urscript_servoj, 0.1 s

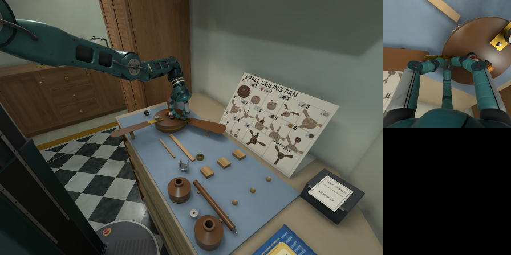R joints -56 55 27 -37 -100 -66, 426 402 88, 0 -1 -100, -52 85 -1, 17, tips 0 -16 151, 16 9 152, -14 8 151. Torso joints 769. Base. Camera 441 -378 566, 3 81 -58, 100 -6 -2
servoj([-0.9834, 0.9655, 0.4722, -0.6379, -1.7394, -1.1499])
rq_move(225)
set_thumb([0.000, -0.016, 0.151])
set_index([0.016, 0.009, 0.152])
set_middle([-0.014, 0.008, 0.151])
set_torso([0.769])
set_base([0.000, 0.000, 0.0000])

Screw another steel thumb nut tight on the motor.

servoj([-0.9844, 0.9599, 0.4875, -0.6338, -1.7467, -1.1527])
rq_move(251)
set_thumb([0.000, -0.008, 0.148])
set_index([0.006, 0.003, 0.147])
set_middle([-0.005, 0.003, 0.146])
set_base([0.000, 0.000, 0.0004])
